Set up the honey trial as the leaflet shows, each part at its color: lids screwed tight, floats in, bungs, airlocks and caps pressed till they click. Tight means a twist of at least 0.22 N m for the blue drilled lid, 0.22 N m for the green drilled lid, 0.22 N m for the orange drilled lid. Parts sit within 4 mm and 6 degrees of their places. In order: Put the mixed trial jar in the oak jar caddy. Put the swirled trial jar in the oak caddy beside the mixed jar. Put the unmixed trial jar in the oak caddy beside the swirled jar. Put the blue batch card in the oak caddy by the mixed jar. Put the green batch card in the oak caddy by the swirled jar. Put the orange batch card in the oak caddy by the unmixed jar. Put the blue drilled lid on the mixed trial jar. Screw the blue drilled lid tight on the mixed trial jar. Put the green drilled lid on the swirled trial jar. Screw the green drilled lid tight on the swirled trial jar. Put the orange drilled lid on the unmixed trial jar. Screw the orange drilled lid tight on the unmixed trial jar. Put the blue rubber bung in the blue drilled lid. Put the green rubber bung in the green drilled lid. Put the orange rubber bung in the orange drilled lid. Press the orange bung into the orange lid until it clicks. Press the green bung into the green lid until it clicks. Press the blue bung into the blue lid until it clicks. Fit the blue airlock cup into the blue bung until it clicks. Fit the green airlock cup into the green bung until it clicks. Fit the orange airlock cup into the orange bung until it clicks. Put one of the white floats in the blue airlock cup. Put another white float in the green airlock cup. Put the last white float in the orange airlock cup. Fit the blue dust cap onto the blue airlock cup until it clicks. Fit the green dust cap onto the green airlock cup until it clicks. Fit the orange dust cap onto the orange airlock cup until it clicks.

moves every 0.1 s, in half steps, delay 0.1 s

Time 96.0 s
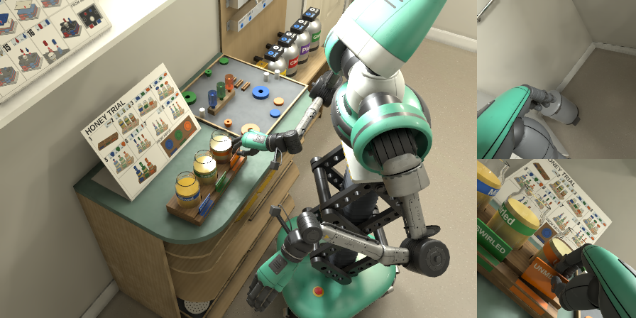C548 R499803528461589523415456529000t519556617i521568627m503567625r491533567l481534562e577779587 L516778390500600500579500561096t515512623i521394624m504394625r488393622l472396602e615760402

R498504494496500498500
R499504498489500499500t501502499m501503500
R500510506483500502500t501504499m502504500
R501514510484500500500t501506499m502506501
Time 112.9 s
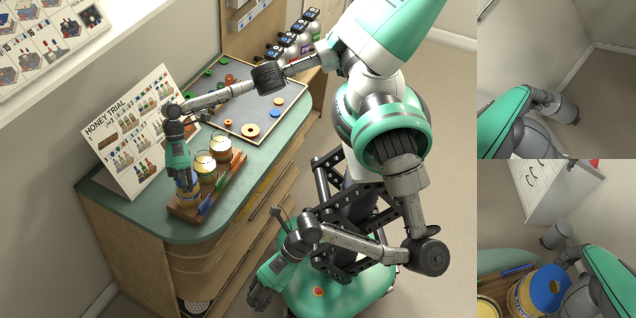C548 R455784486500600500520500402080t515499624i524594625m507594626r490540566l479539560e520731546 L516778390500600500579500561096t515512623i521394624m504394625r488393622l472396602e615760402

hold
Rt500505500i500495500m500495500
Rt500510500i500489500m500490500
Rt500512500i500488500m500488500
Rt500511500i500501500m500497500
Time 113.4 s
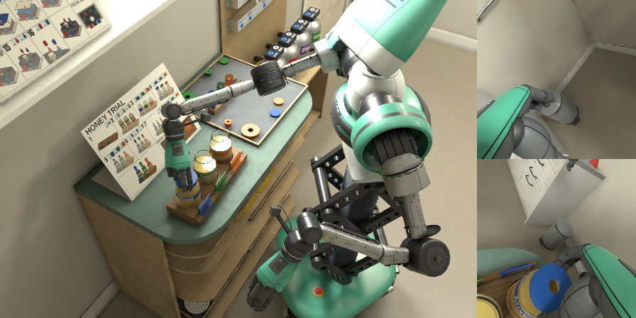C548 R455784486500600500519500402067t515506624i524588625m507587626r490540566l478539560e520731546 L516778390500600500579500561096t515512623i521394624m504394625r488393622l472396602e615760402

Rt500504500i499498500m500499499
Rt500515499i499492500m500493498r500501498l500501498
Rt501524498i499484500m499485498r500500497l501500497
Rt502528496i499482499m499484497r500500497l501501497
R498498501500512500500t502529496i499481499m500483498r500500497l501501497e500514524
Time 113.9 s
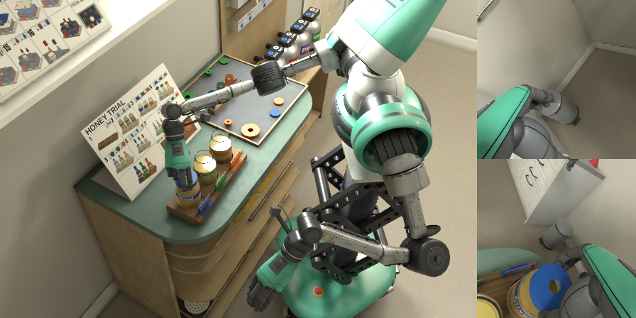C548 R455784486500600500519500402065t515508624i524588625m506587625r490540564l479539558e520731546 L516778390500600500579500561096t515512623i521394624m504394625r488393622l472396602e615760402

R497498503500534500500i499482499r500500497
R500500503500552500500r500500497l500500498e508554573
R500500503498564501500i498483499r500500497l500500498
R501500502497574500500
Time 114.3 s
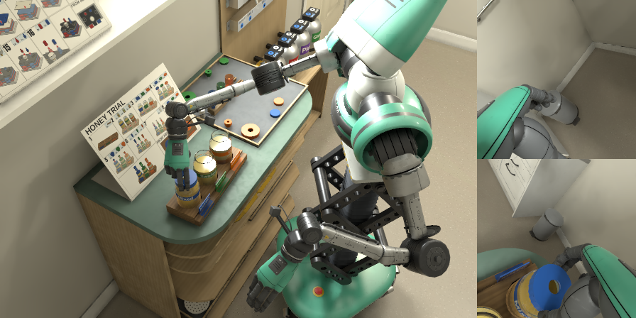C548 R455784486500600501491501400064t515508625i525587625m507587625r490540560l479540555e522741559 L516778390500600500579500561096t515512623i521394624m504394625r488393622l472396602e615761402

R501500502499572498500r500501497l500501498
R500500500500558500500
R500498497498546501500e527546485
R499498498498542501500m499485497r500501499l500501498e552576438
